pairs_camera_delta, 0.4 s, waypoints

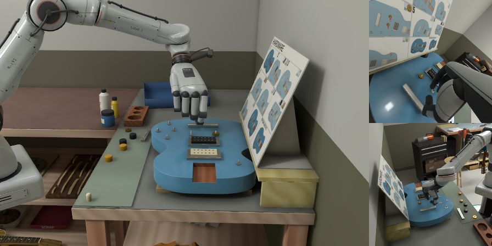R 35 0 1200, 0 94 35, 28 34 -90, 10, tips 24 44 155, 25 89 157, 9 62 102, -14 58 89, -30 56 80. Base. Camera 512, 0 -94 -35

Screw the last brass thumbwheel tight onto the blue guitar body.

position x=-128 y=-28 z=+75 rotation rx=+0.0 ry=-22.7 rz=-8.1 grip=+1 thumb thumb_x=+0 thumb_y=+0 thumb_z=+0 index index_x=-1 index_y=+0 index_z=+0 middle middle_x=+0 middle_y=+0 middle_z=+3 ring ring_x=+0 ring_y=+0 ring_z=+5 little little_x=+0 little_y=+0 little_z=+5 | base forward=+0 left=+0 turn_left=+0.0
